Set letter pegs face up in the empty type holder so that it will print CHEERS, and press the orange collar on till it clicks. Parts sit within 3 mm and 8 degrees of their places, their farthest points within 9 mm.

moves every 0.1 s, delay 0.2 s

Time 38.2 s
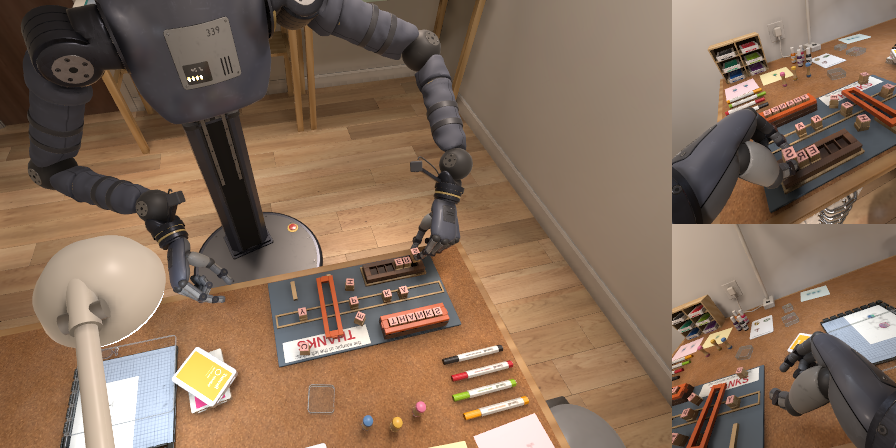C552 R441672341580557482478500402015t515526624i515567625m506543574r490540566l479539560e335651408 L548685371459589482487514598006t517468624i517441625m506455563r490457556l478458550e553616476

L500505500
L500505500499500499500
L500504500
L499504500500500500500
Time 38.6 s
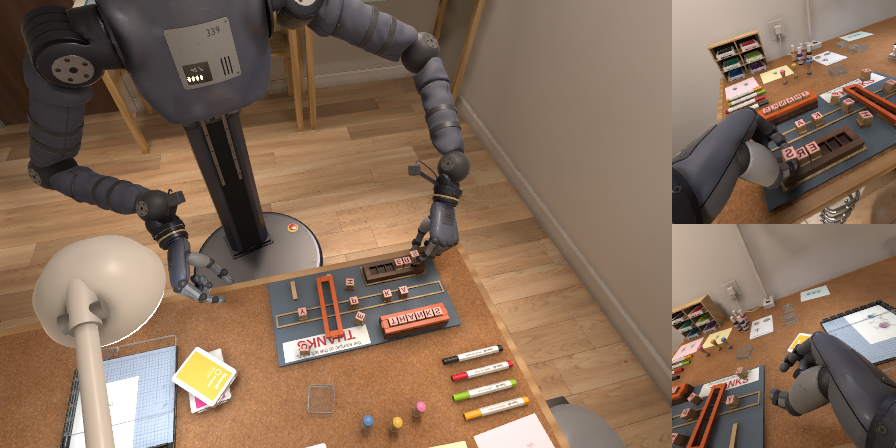C552 R441672341580557482478500402015t515526624i515567625m506543574r490540566l479539560e335651408 L548687371460590481487515598006t517468624i517441625m506455563r490457556l478458550e552617476

L497503501
L498503502502500502500
L501504500504500506500
L503505498505500509500
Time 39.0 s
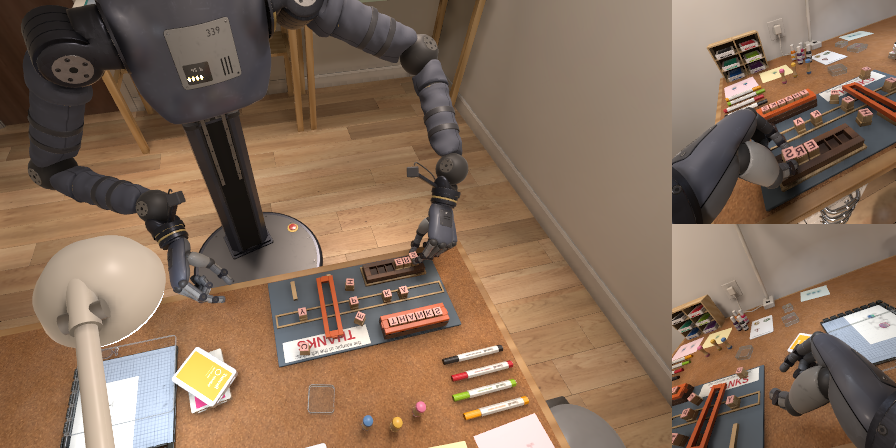C552 R441672341580557482478500402015t515526624i515567625m506543574r490540566l479539560e335651408 L548688372459590482487514598005t517468624i517441625m506455563r490457556l478458550e552618476

L503506498505500509500
L503505498504500508500
L503504498503500506500
L501503499502500503500
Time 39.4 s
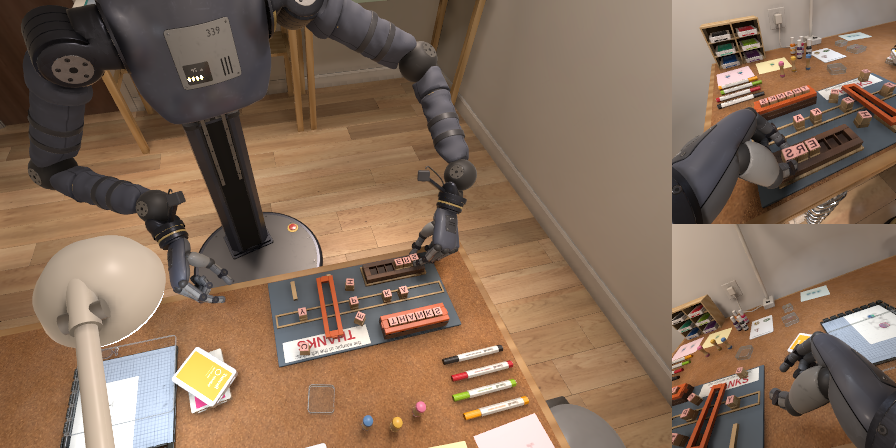C552 R441672341580558482478500402015t515526624i515567625m506543574r490540566l479539560e335651408 L549691371447584488486505599005t517468624i517441625m506455563r490457556l478458550e551621471

L501502500
hold
hold
Lt500488496i501511496
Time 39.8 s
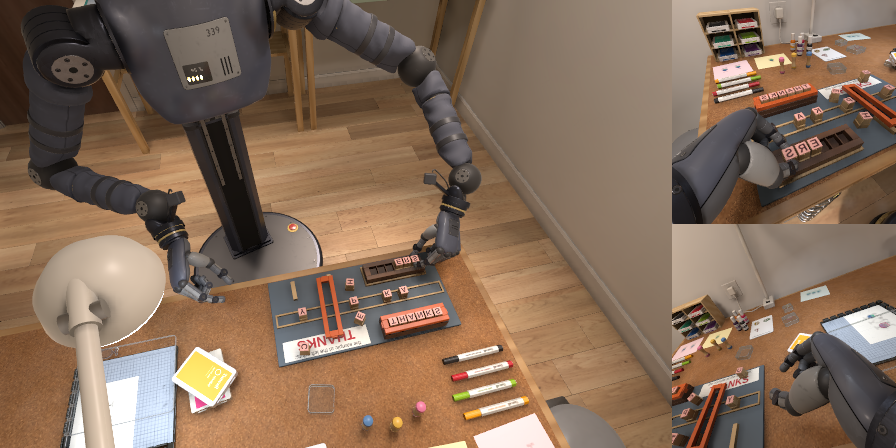C552 R441672341580557482478500402015t515526624i515567625m506543574r490540566l479539560e335651408 L549691371446583489485503599006t517468624i517441625m506455563r490457556l478458550e550622469

Lt500496499i500504499
Lt500501500i500499500
Lt500502500i500498500
Lt500503500i500497500
Lt500504500i500496500
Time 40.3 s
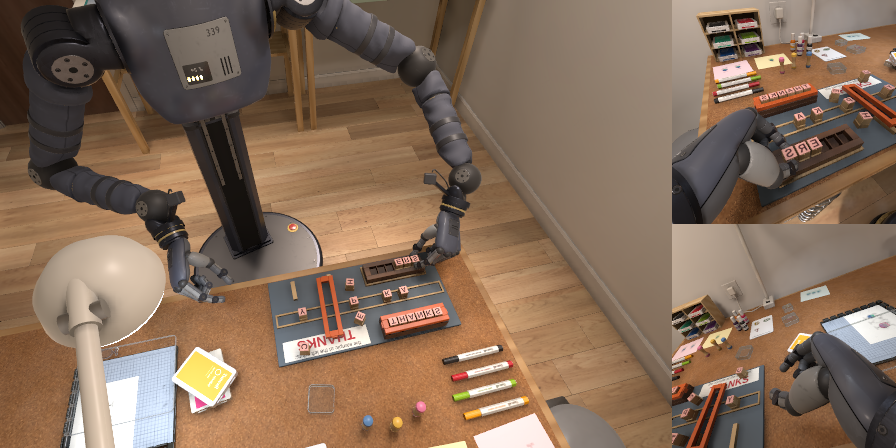C552 R441672341580557482478500402015t515526624i515567625m506543574r490540566l479539560e335651408 L549691371446583489485503599008t517469624i516439626m506455563r490457556l478458550e551622469

Lt499506500i500495500m500502503r500502504l501502504
Lt497506500i499496500m500502507r500501504l501503504
Lt497506501m500501509r500502507l500501504
Lt497504501r500501504l500501502
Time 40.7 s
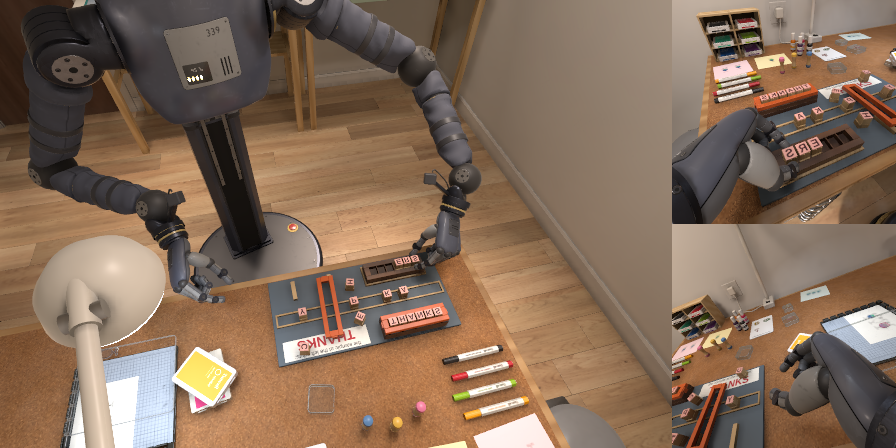C552 R441672341580557482478500402015t515526624i515567625m506543574r490540566l479539560e335651408 L549691371446583489485503599013t518473624i516434626m506456565r490458558l478459553e551622469

Lm500500502r500500503l500500502
Lt500497500m500500502r500500502
L499499499m500500502r500500502l501500502
L499496500r500500502
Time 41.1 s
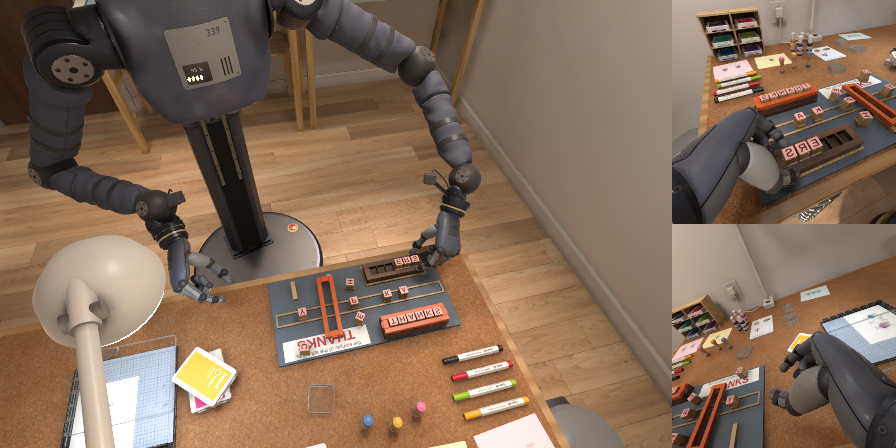C552 R441672341580557482478500402015t515526624i515567625m506543574r490540566l479539560e335651408 L549691371446583490485503599018t515478625i515432626m507457572r490459563l478461556e550622469

L499492500r500500502l500500502
L498485498l500500502
L493480494500501501500r500501501
L482484485500502502500
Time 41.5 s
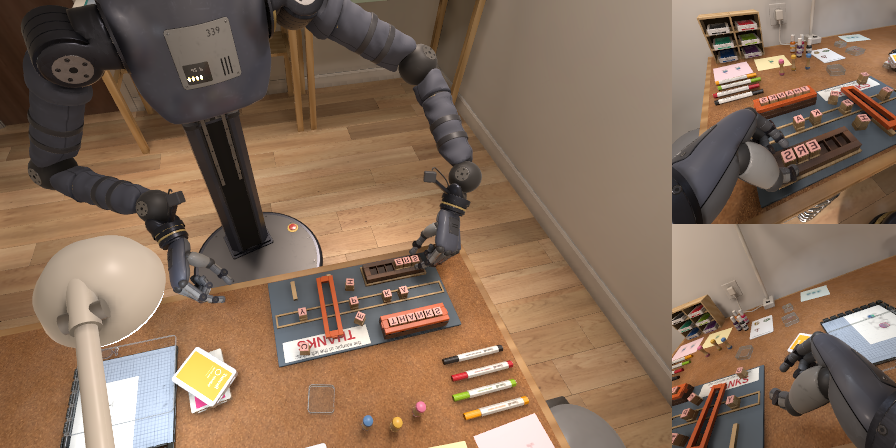C552 R441672341580557482478500402015t515526624i515567625m506543574r490540566l479539560e335651408 L548688371446583490485503599015t515475625i515432626m507457574r490459566l478461559e551620470

L470492476500502503500e500500483
L463499470500502504500e497505476
L460503467500502503500e493510472
L458505467500503503500e491512470
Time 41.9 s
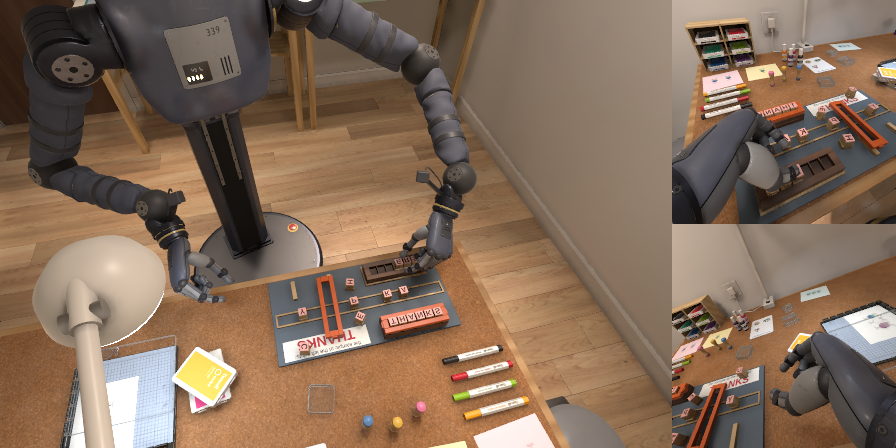C552 R441672341580557482478500402015t515526624i515567625m506543574r490540566l479539560e335651409 L536683361442581491488503599015t515475625i515432626m507457574r490460566l479461559e551620463

L458503467500503504500e489511468
L458504467500502504500e487510467
L459504467500502503500
L459504467500503503500
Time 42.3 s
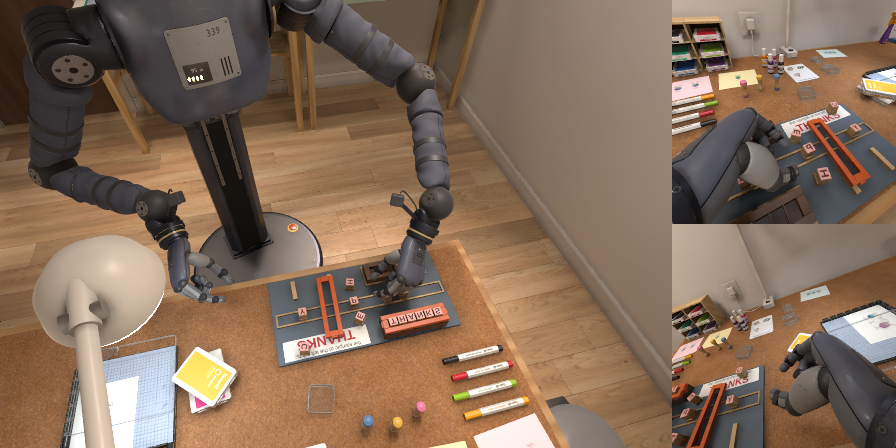C552 R441671341580558482478500402015t515526624i515567625m506543574r490540566l479539560e335651408 L518685347437577494492502600015t515475625i515432626m507457574r490460566l479461559e546625449

L458504467500503504500
L458504467500502504500
L459504467500502503500
L462504469500502503500e473504465
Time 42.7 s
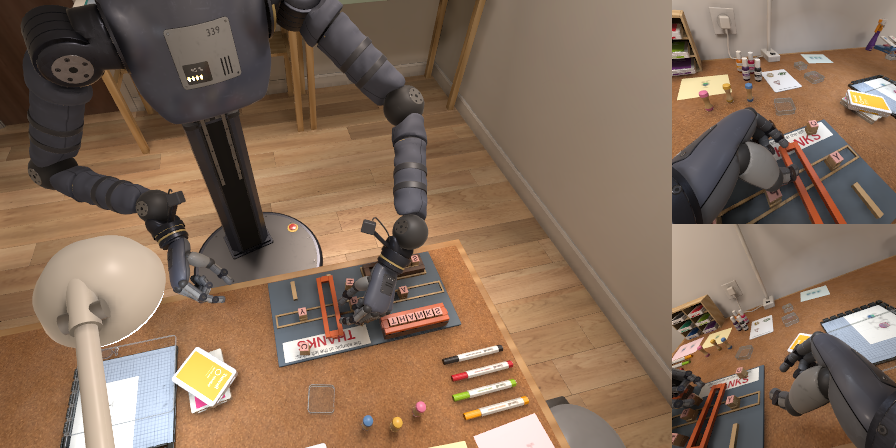C552 R441672341580558482478500402015t515526624i515567625m506543574r490540566l479539560e335651409 L499687332432574497497501600015t515475625i515432626m507457574r490460566l479461559e536630434

L466503473500502503500
L477502482
L488501491
L497500497500500500500
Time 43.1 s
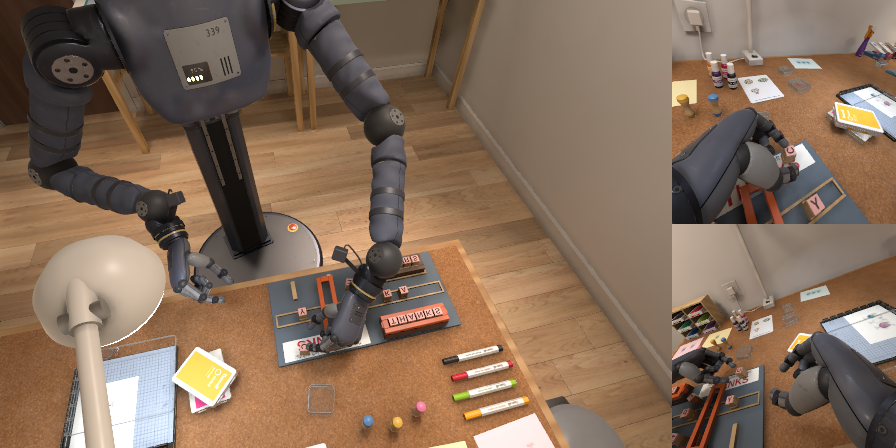C552 R441672341580557482478500402015t515526624i515567625m506543574r490540566l479539560e335651409 L484688321429571500500500600015t515475625i515432626m507457574r490460566l479461559e525632421

hold
hold
hold
L501505497
L501509495
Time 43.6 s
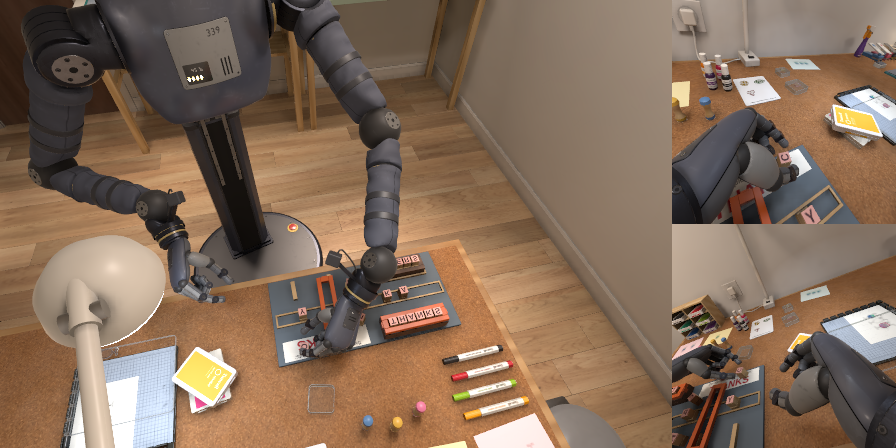C552 R441672341580557482478500402015t515526624i515567625m506543574r490540566l479539560e335651408 L483688320429571500500500600015t515475625i515432626m507457574r490460566l479461559e524632420

L500511496
L500511498t500498499i500502499
L500508500t500493499i500506499r500500499
L500504500t500496500i500504500
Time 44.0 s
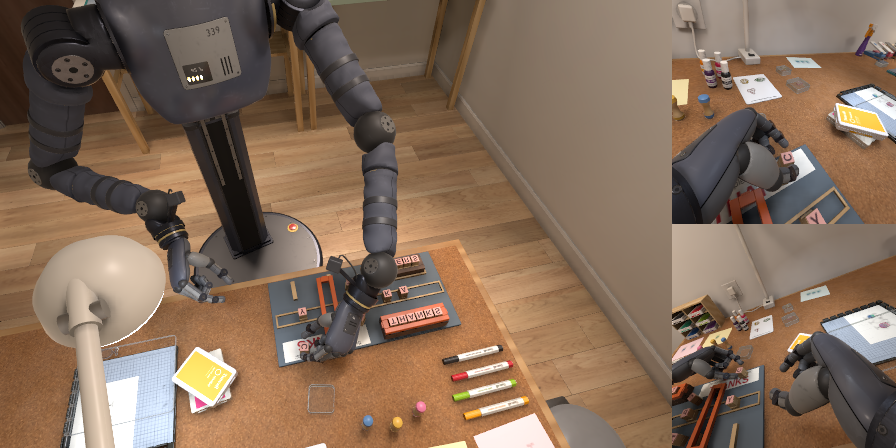C552 R441672341580558482478500402015t515526624i515567625m506543574r490540566l479539560e335651408 L484692318429571500500500600015t515475625i515432626m507457574r490460566l479461559e520633417

L500502500t500496500i500503500
L500501500t500497500i500504500
L500501500t500496500r500500501
Lt500496499i500505499r500499500
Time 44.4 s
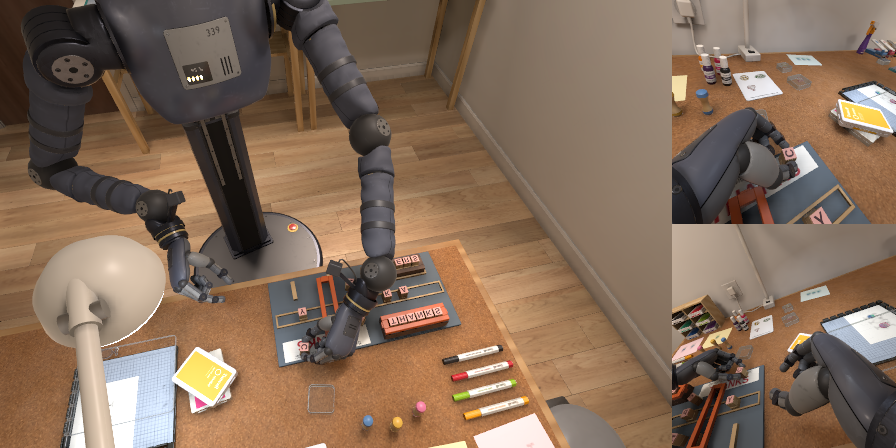C552 R441672341580557482478500402015t515526624i515567625m506543574r490540566l479539560e335651408 L484694318429571500500500600007t515469624i516438625m507457574r490460566l479461559e519634417

Lt500490497i501510497m500500497r500500497l500500498
Lt501486495i502514495l501500497
Lm500500497r500500497
L500497500t501485495i503515495m500500497r500500497l501499498
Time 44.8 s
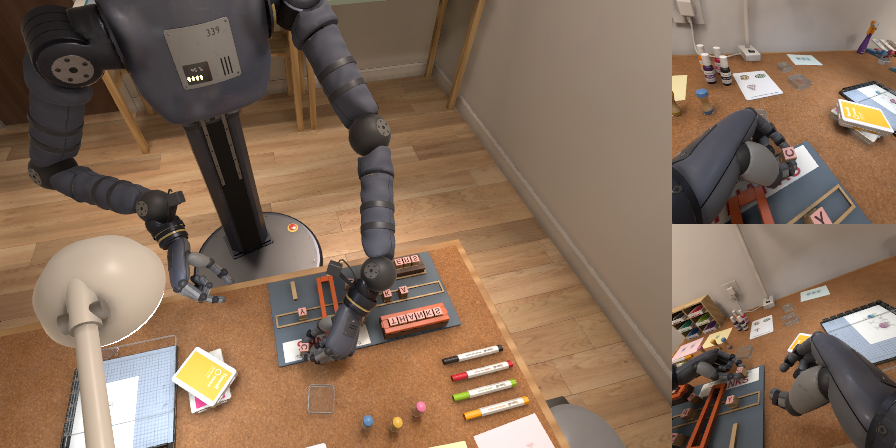C552 R441672341580557482478500402015t515526624i515567625m506543574r490540566l479539560e335651408 L484694318429571500500500600004t515467624i515439625m507457571r490460564l479461558e519634417

L501493501499499500500m500500497r500500497l501500498
L505485505499495499500m500500497r500500497l500500498
L508480510500490499500m500500497r500500497l500500498e535489523
L508482511499489499500e534484520
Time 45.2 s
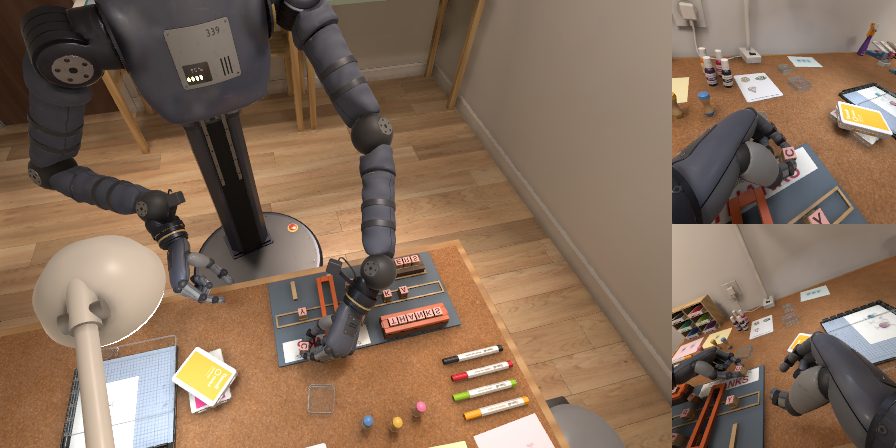C552 R441672341580557482478500402015t515526624i515567625m506543574r490540566l479539560e335651408 L484691319430571497496501600004t515467624i517440625m507457568r490460560l479460555e523633420

L507489511499491499500m500500497r500499498l500499498e527483514
L507492510500491500500
L507493510500491500500
L506493510500491500500t502485496m500499498r499499499l500499499e516483508
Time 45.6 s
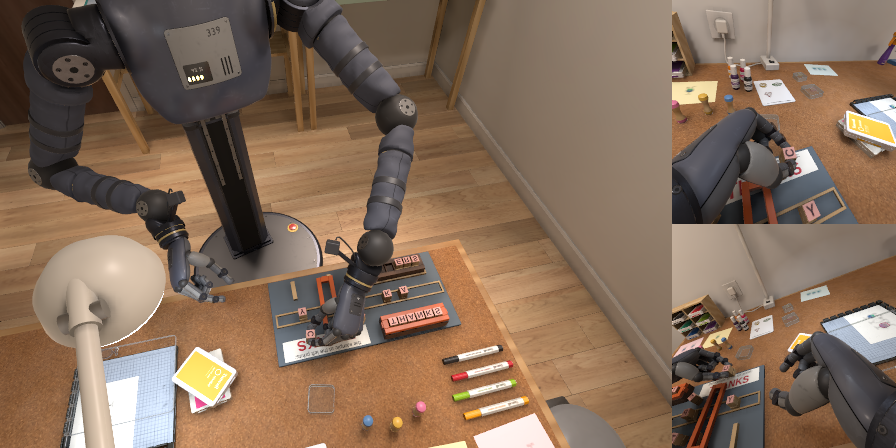C552 R441672341580557482478500402015t515526624i515567625m506543574r490540566l479539560e335652408 L488685323432572485481502598004t515467624i517440625m507457565r490459558l479459552e536625427

L504493511500491500500e510496514
L505496512500490500500e503517525
L508499512500488500500m500499500r500499499e496530531
L510500512499487499500e492530531
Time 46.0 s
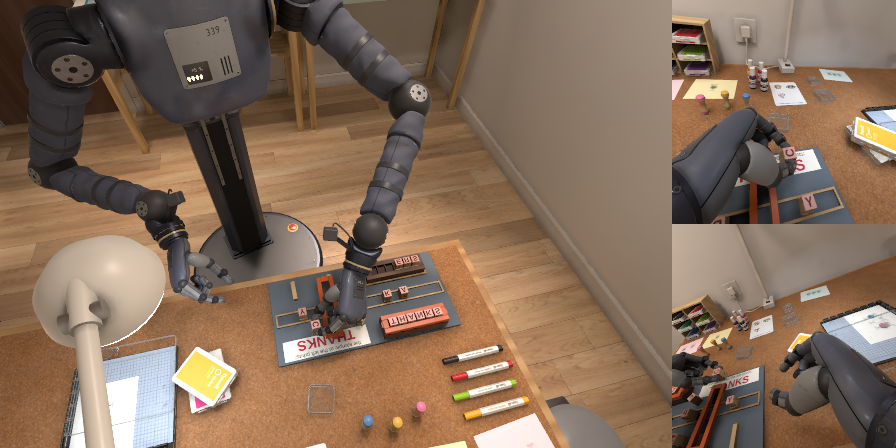C552 R441672341580557482478500402015t515526624i515567625m506543574r490540566l479539560e335651409 L490683328436572476468503595004t515467624i517439625m507456563r490459557l478458552e541624434

L510499512499487499500e490527529
L511501516499484499500e482534535
L515502523500477498500
L519503527500473497500
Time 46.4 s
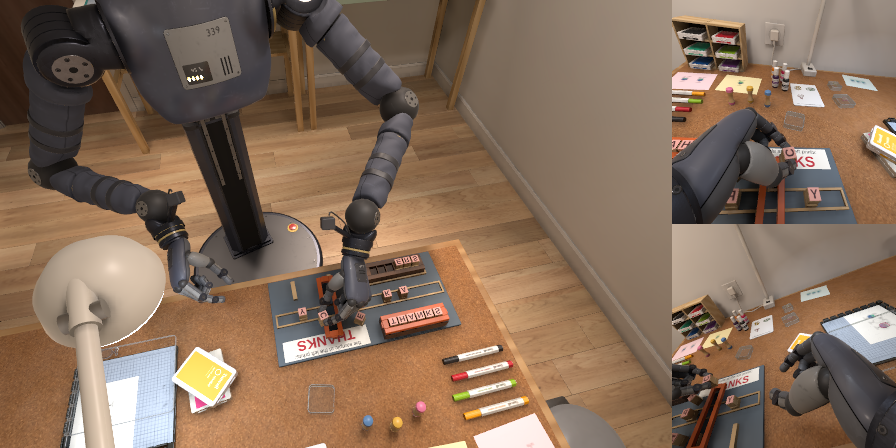C552 R441672341580558482478500402015t515526624i515567625m506543574r490540566l479539560e335651408 L495682333443573462448504585005t515467624i517439625m507455563r490458556l478458551e536638448

L519502528499472497500t503486495r500499499l500500499
L518503527500472497500
L518503526501472497500
L517503526501472497500e466518516
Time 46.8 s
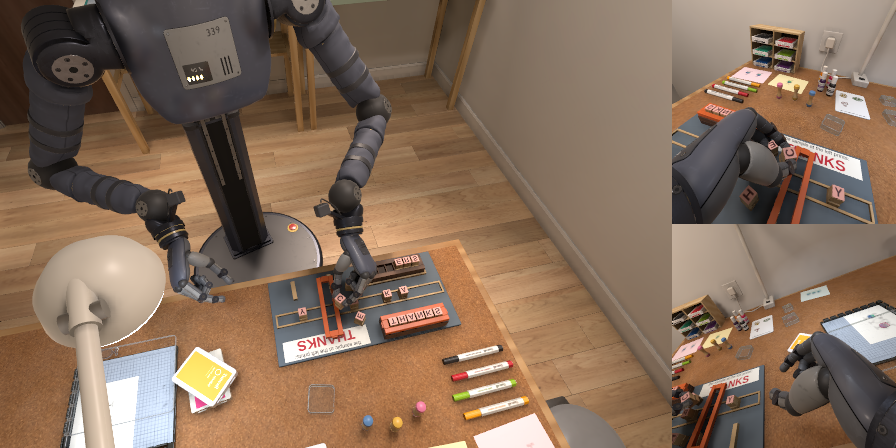C552 R441671341580557482478500402015t515526624i515567625m506543574r490540566l479539560e335651408 L505683345466575443418507557005t516467624i517439625m507455563r490457556l478458551e521652465

L516503526501472497500e468515511
L516503525501472498500e468513506
L516503524501472498500e469511501
L515503522502474498500
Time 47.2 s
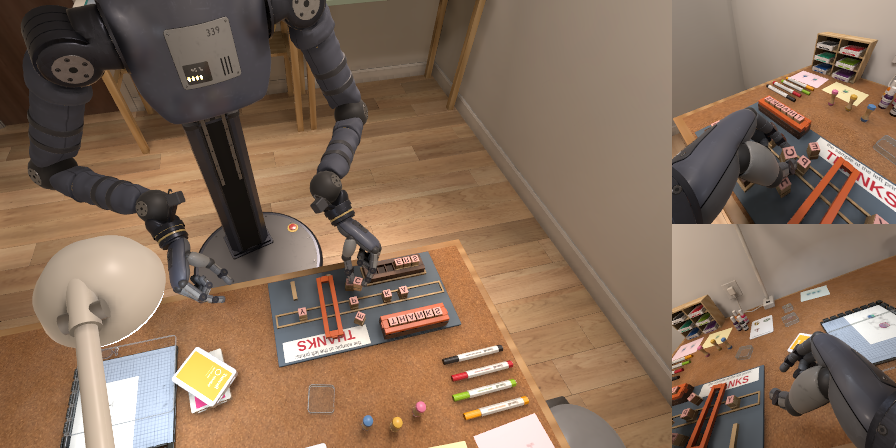C552 R441672341580557482478500402015t515526624i515567625m506543574r490540566l479539560e335651408 L514684356496576435402509518005t516467624i517439625m507455563r490457555l478458551e507659471

L513503520502477498500
L509502514502483499500
L504502507501491500500
L501501502501496500500
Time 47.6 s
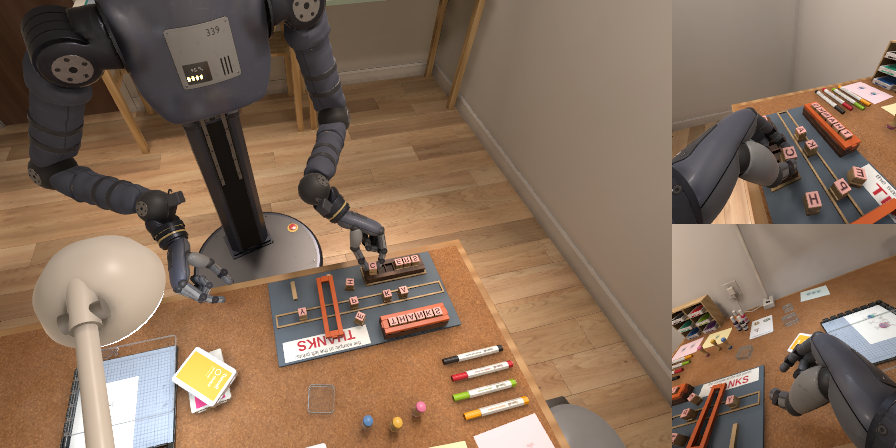C552 R441672341580557482478500402015t515526624i515567625m506543574r490540566l479539560e335651409 L522685365519577439402512484005t516467624i517439625m507455563r490457555l478458551e497662470

hold
hold
hold
hold
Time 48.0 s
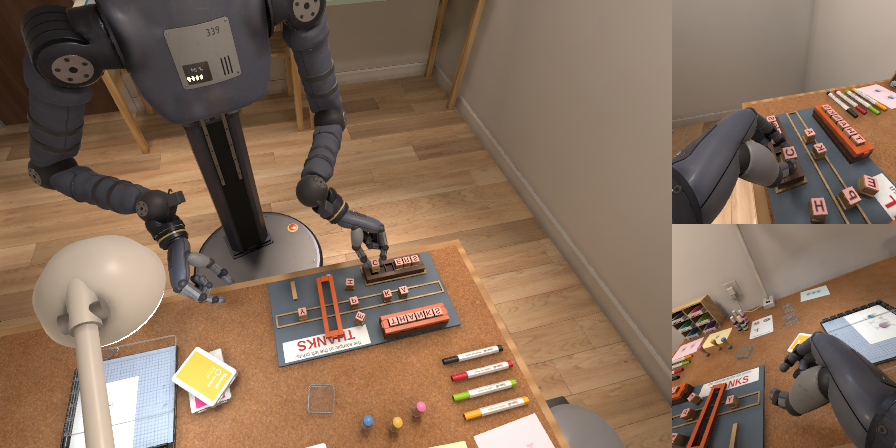C552 R441672341580557482478500402015t515526624i515567625m506543574r490540566l479539560e335651409 L522685366522578441403512480005t516467624i517439625m507455563r490457555l478458551e496662469

L500500500500500499500
L499501500501499498500
L498502499503497496500
L498503499
L499503500501499498500
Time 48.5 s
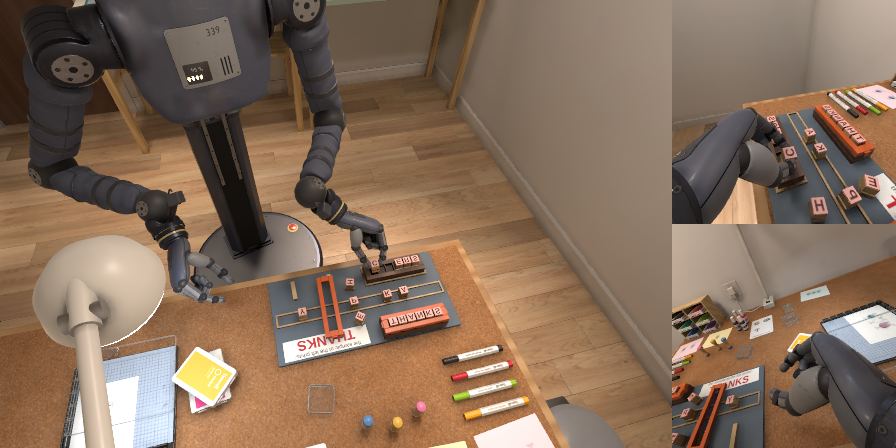C552 R441672341580557482478500402015t515526624i515567625m506543574r490540566l479539560e335651409 L522686366525578443404516479005t516467624i517439625m507455563r490457555l478458551e495663468

L500503501
L500504501
L499504499
L498503497500500501500
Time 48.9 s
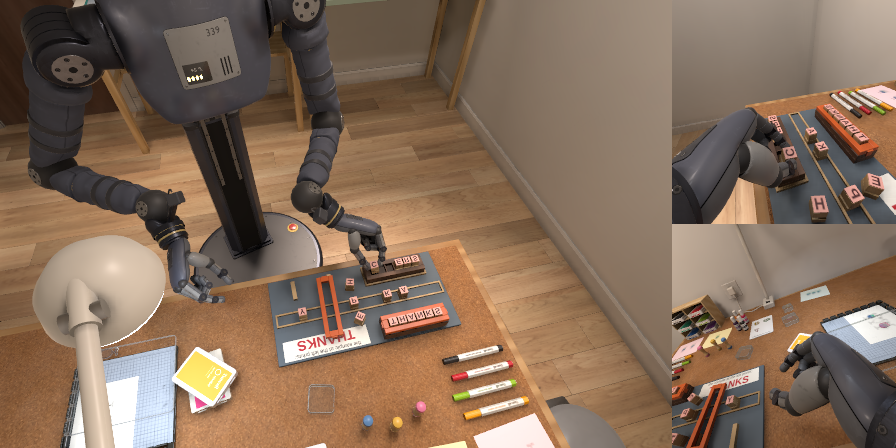C552 R441672341580557482478500402015t515526624i515567625m506543574r490540566l479539560e335651409 L522688366527578444404517478005t516467624i517439625m507455563r490457555l478458551e494663467

L499503498497500503500
L501504501493500505500e504499508
L502505503492500505500
L502506503492500505500
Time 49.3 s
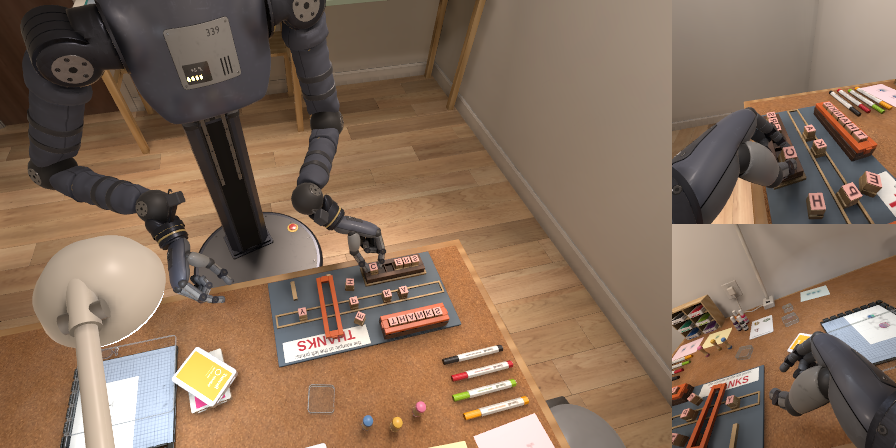C552 R441672341580557482478500402015t515526624i515567625m506543574r490540566l479539560e335651409 L521689366524576440404512477005t516467624i517439625m507455563r490457555l478458551e495663468

L503506503492500505500
L502505503495500504500
L501503501498500502500
hold
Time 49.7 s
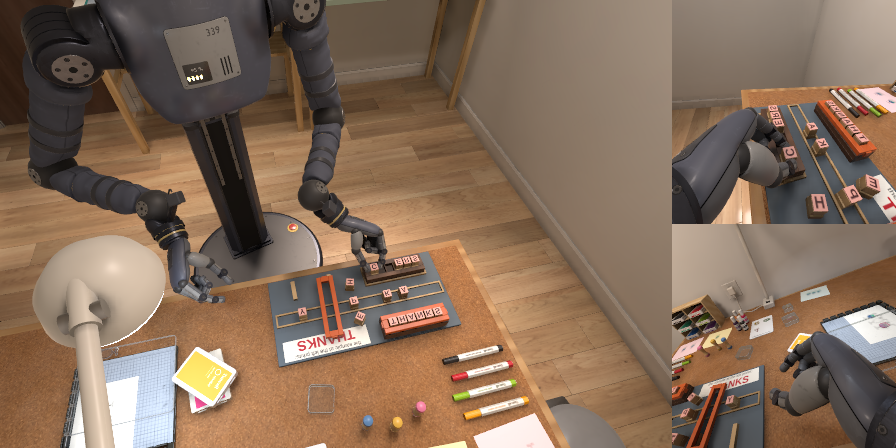C552 R441672341580557482478500402015t515526624i515567625m506543574r490540566l479539560e335651409 L522691367519571432403503476005t516467624i517439625m507455563r490457555l478458551e495662473

hold
L500500500500500500500t502488497i501513496
Lt501495499i500506499
Lt500501500i500499500
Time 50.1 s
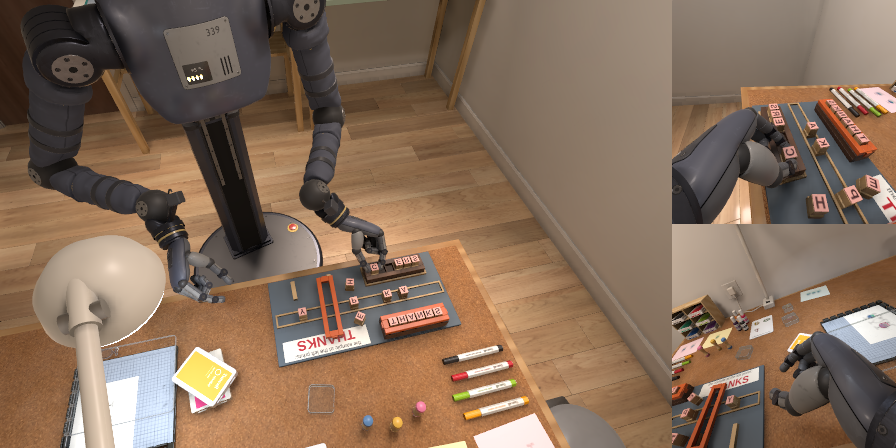C552 R441672341580557482478500402015t515526624i515567625m506543574r490540566l479539560e335651409 L522691366519571432403503476005t517467624i516439625m507455563r490457555l478458551e495662473

Lt500502500i501498500
Lt500503500i500497500
Lt500503500i500496500
Lt499505500i499496500m500501504r500501504l500501503
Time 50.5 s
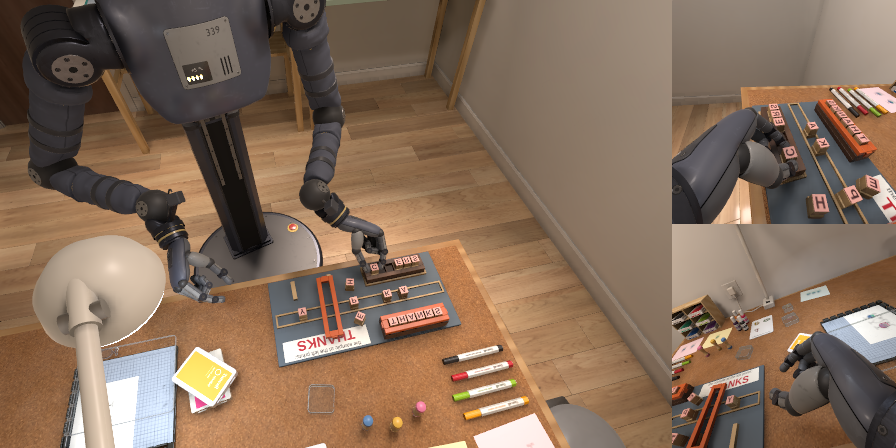C552 R441672341580557482478500402015t515526624i515567625m506543574r490540566l479539560e335651409 L522691367519571432403503476009t517469624i517437626m507455563r490457555l478458551e495662473

Lt498505500m500501506
Lt498505500m500500506r500502507l501502506
Lt498504500m499500506r500501503l501501503
Lm499501505r500500502
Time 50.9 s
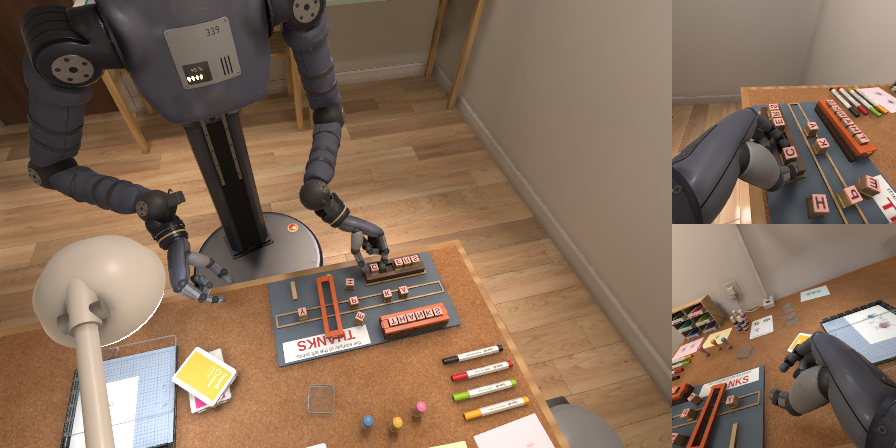C552 R441672341580557482478500402015t515526624i515567625m506543574r490540566l479539560e335651409 L522691367519571432403502476015t516474624i516433626m507456568r490459560l478460554e495662473

Lt499500500r500500502l500500502
Lm500500502
L500497501t500498500r500500502
L500493501r500500502l501500502
L499488500500501500500
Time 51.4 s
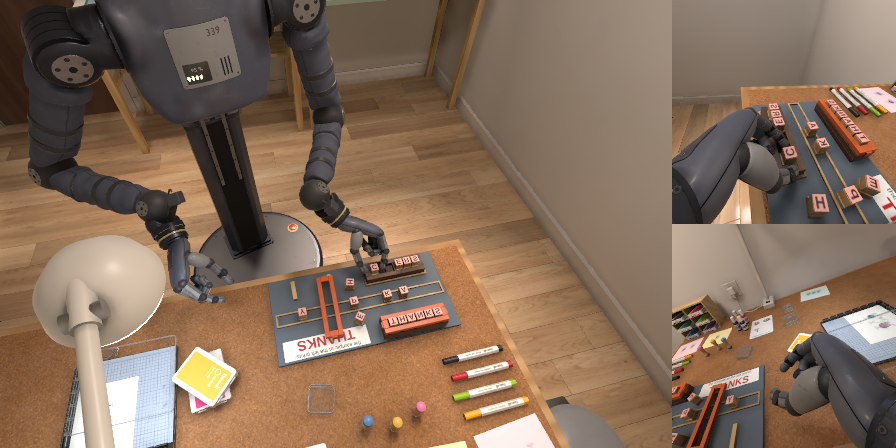C552 R441672341580557482478500402015t515526624i515567625m506543574r490540566l479539560e335651409 L522691367519571432403502476016t515475624i516432626m506457573r490459564l478461558e495662473

L497485498501502500500
L490490493505506501500r500501501
L481498486510510503500e505500485
L474503481513514503500e506500479
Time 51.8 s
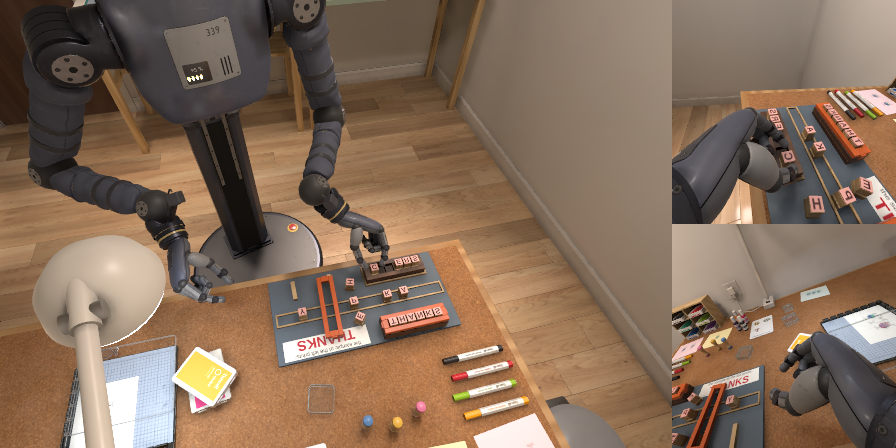C552 R441672341580557482478500402015t515526624i515567625m506543574r490540566l479539560e335651409 L521686366517572433402503479015t515474624i516432626m506456574r490459565l479461559e496662472

L471505480515516502500e504500476
L477503485512513501500
L486501492507508501500
L494501497
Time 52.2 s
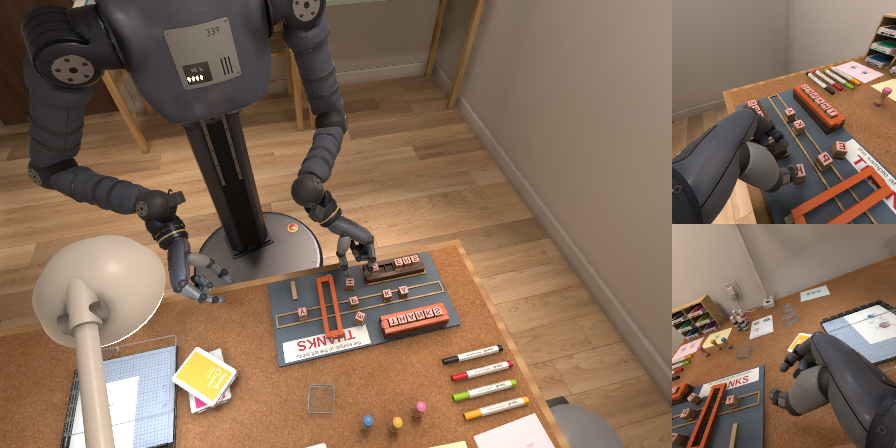C552 R441672341580557482478500402015t515526624i515567625m506543574r490540566l479539560e335651408 L508688358500585448400501501015t515474624i516432626m506456574r490460566l479461559e497662462

hold
hold
L503504500500500500500
L505508500
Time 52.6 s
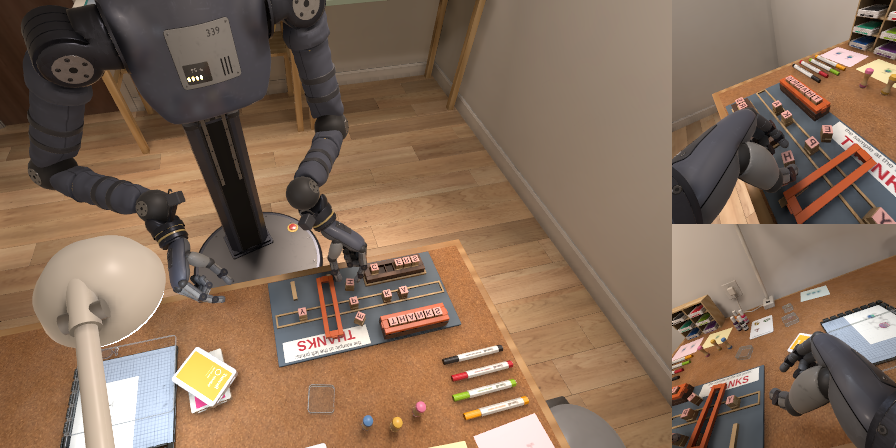C552 R441672341580557482478500402015t515526624i515567625m506543574r490540566l479539560e335651408 L506688358498586450400501505015t515474624i516432626m506456574r490460566l479461559e497662461

L504511501
L502510501t500498500i499502499
L500507500t501496500i500506499r500500499
L500505500t500498500i499504500r499500500
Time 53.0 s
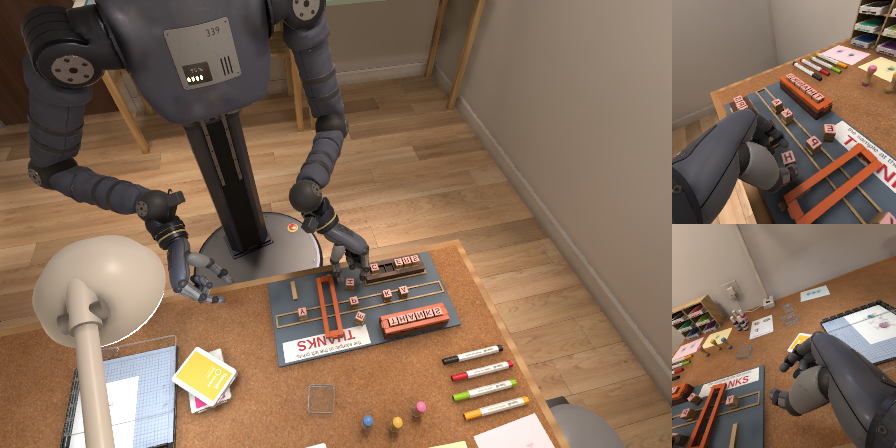C552 R441672341580557482478500402015t515526624i515567625m506543574r490540566l479539560e335651408 L508692358498586450400501505015t515474624i516433626m506456574r490460566l479461559e497662462

Lt500496500i500504500r500499500
L500501500i500504500
Lt500496500
Lt500501500i500501500
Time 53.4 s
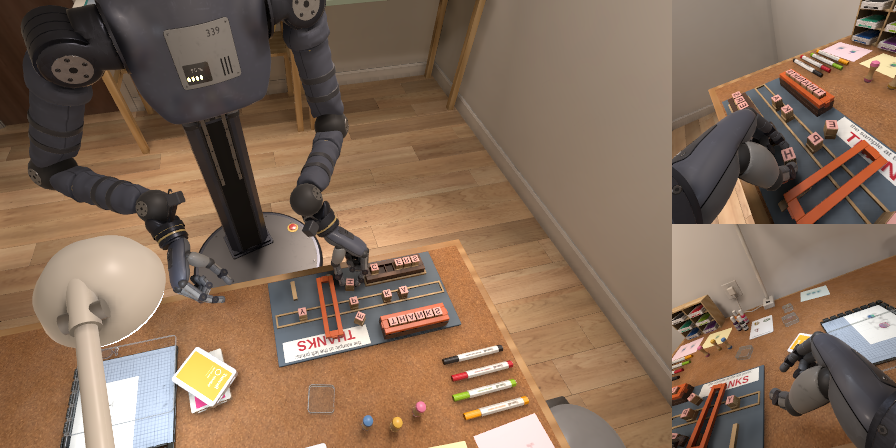C552 R441672341580557482478500402015t515526624i515567625m506543574r490540566l479539560e335651408 L508694358498586450400501505008t515470624i515438625m506456574r490460566l479461559e497662462

Lt500495498i501506498m500500499r500500499l500500499
Lt501489497i502511496m500500497r500500497l500500497
Lt501485495i502514495
L500498500m500500497r500500497l501500497
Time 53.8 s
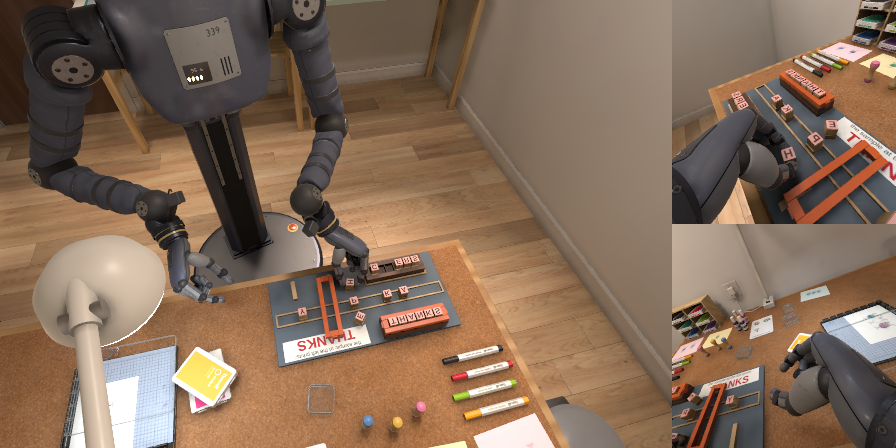C552 R441672341580557482478500402015t515526624i515567625m506543574r490540566l479539560e335651408 L508694358498586450400501505006t515469624i516440625m506456573r490459565l479461558e497662462

L501494500500501500500t501486496m500500497r500500497l501499498
L503485501501505499500m500500497l501499498
L506478503501510499500m500500497r500500497l500500498e521494506
L510477504501517499500t502486496m500500497l500500498
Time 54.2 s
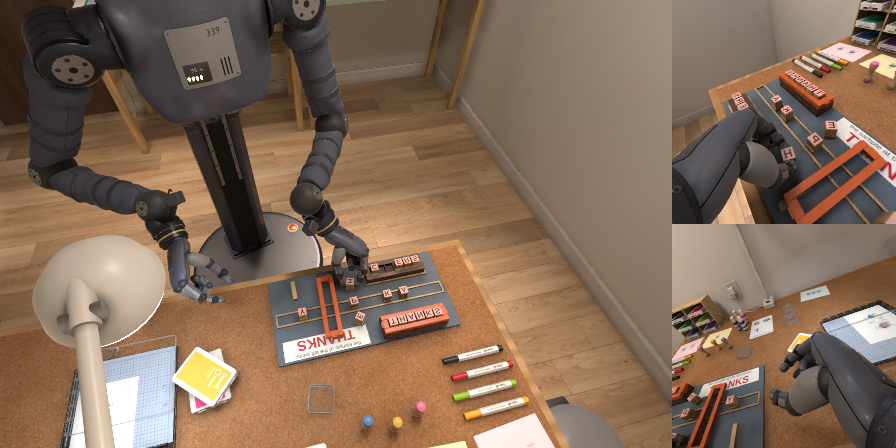C552 R441672341580557482478500402015t515526624i515567625m506543574r490540566l479539560e335651408 L508692358498587450400501506005t515468624i516440625m506456569r490459561l479460555e499662463

L513479505502523498500m500500497r499500497l500500498
L515485506502526497500
L516492506501527497500m500500497r500499498l500499498
L515498506500527497500e545472521
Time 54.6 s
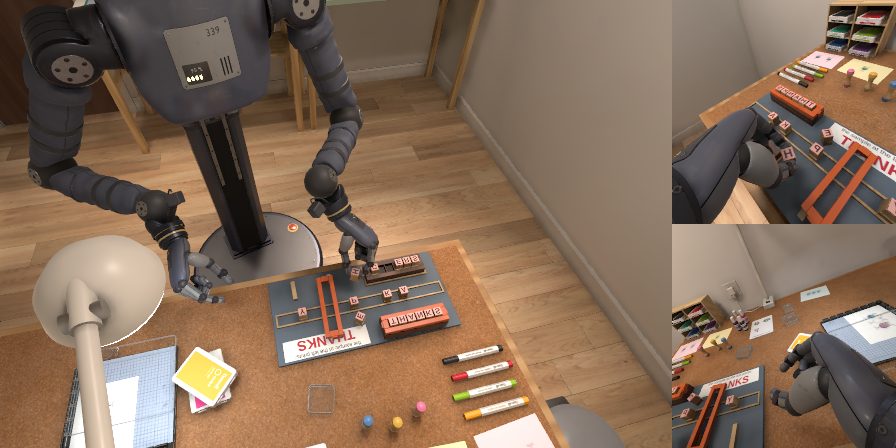C552 R441672341580557482478500402015t515526624i515567625m506543574r490540566l479539560e335651408 L512683360487588454406503534005t515468624i516440625m506456566r490460558l479460553e515656469

L515500506500527497500e544468518
L515501506500527497500m500499499r499499499l500499499e540466514
L515500506500526497500e538463510
L515501506500526497500
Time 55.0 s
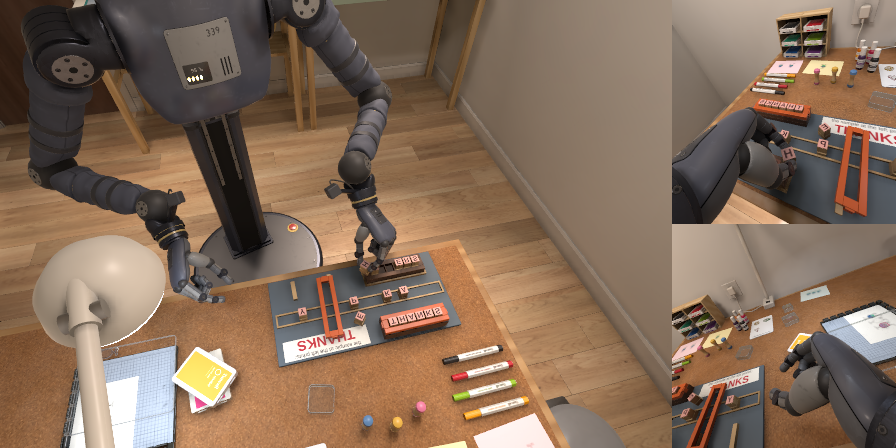C552 R441672341580557482478500402015t515526624i515567625m506543574r490540566l479539560e335651408 L519682363474590464428507569005t515468624i516440625m506456563r490459557l479459551e533643477

L514501505499526498500
L513501505499524498500
L513501505499521498500
L509500503499514499500
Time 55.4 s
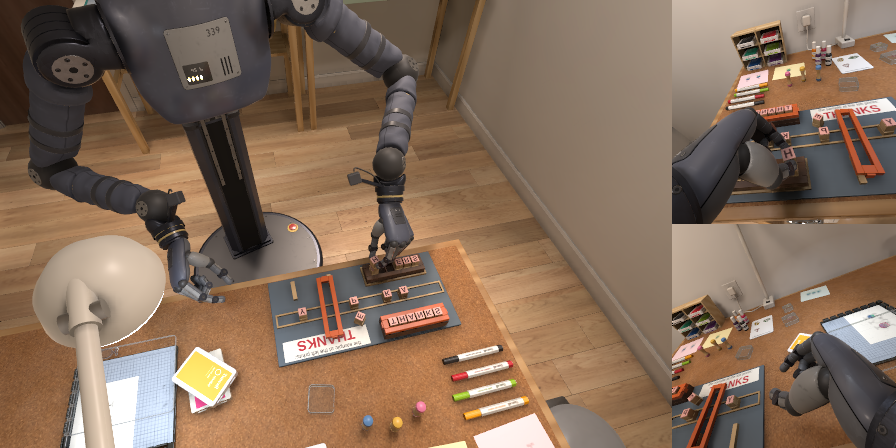C552 R441672341580557482478500402015t515526624i515567625m506543574r490540566l479539560e335651408 L524682366466591475461510591005t515468624i516440625m506455563r490458556l478458551e547626478

L505500501499507499500
hold
hold
hold
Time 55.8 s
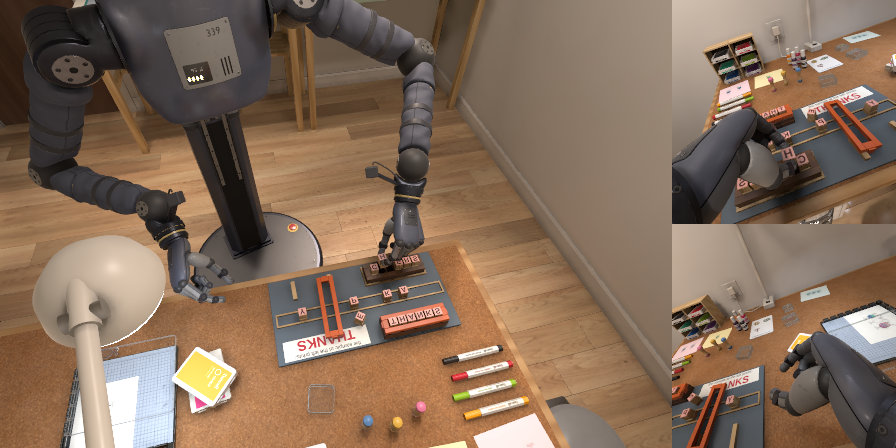C552 R441672341580557482478500402015t515526624i515567625m506543574r490540566l479539560e335651408 L528682367464591480478513597005t515468624i516440625m506455563r490458556l478458551e551620476

L499501501
L499503501499499499500
L500505501498499498500
L499505500499499498500
L500505499499499499500
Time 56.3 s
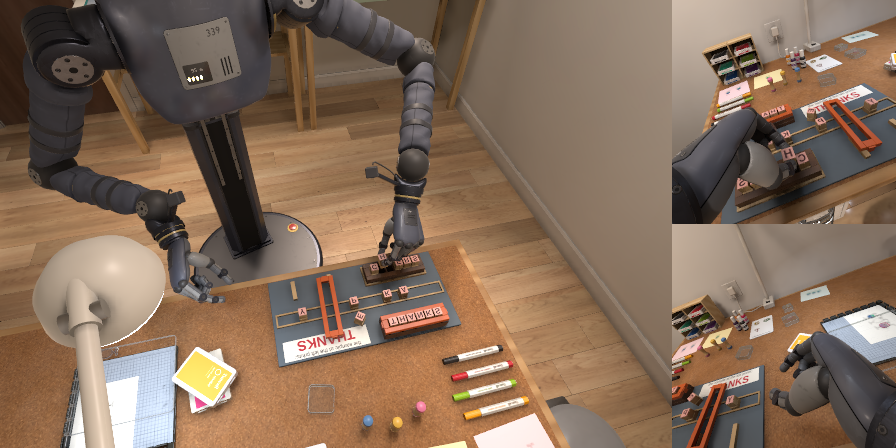C552 R441672341580557482478500402015t515526624i515567625m506543574r490540566l479539560e335651408 L527683367465591479477514596005t515468624i516440625m506455563r490458556l478458551e550621477

L500505500499500499500
L500505500
L500505500500500499500
L500505500
